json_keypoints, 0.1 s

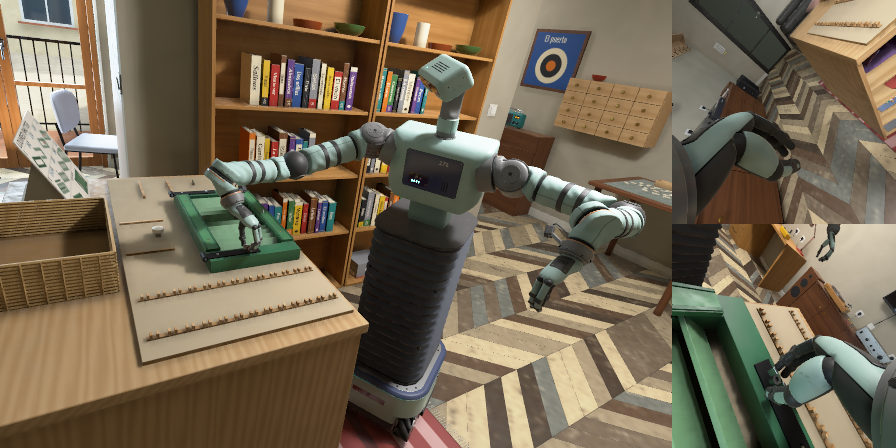R 608 -316 69, 0 0 -100, 9 100 0, 23, tips 13 22 105, 20 57 106, 5 57 106. L 519 401 161, 0 0 -100, -94 34 0, 12, tips 12 -27 104, 20 -51 105, 6 -52 105. Base. Camera 1378 321 600, -82 -40 -40, -49 86 13
{"right": {"points": [607.8, -316.1, 189.1, 606.0, -337.1, 69.0, 609.7, -294.6, 69.2], "thumb": [13.0, 21.5, 105.1], "index": [20.1, 56.8, 105.6], "middle": [5.4, 56.8, 105.7]}, "left": {"points": [519.1, 401.4, 281.3, 504.1, 406.7, 161.3, 534.2, 395.7, 161.3], "thumb": [12.5, -27.0, 104.2], "index": [19.7, -51.4, 104.9], "middle": [5.6, -51.8, 105.1]}, "base": [0.0, 0.0, 0.000]}

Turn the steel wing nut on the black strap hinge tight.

{"right": {"points": [605.6, -316.5, 201.8, 603.3, -337.8, 81.8, 608.3, -294.8, 81.9], "thumb": [13.1, 21.7, 105.1], "index": [20.1, 56.1, 105.6], "middle": [5.4, 56.9, 105.7]}, "left": {"points": [518.9, 401.2, 281.4, 504.1, 406.4, 161.4, 533.9, 395.5, 161.5], "thumb": [12.6, -27.3, 104.2], "index": [19.8, -51.5, 104.9], "middle": [5.5, -51.8, 105.2]}}
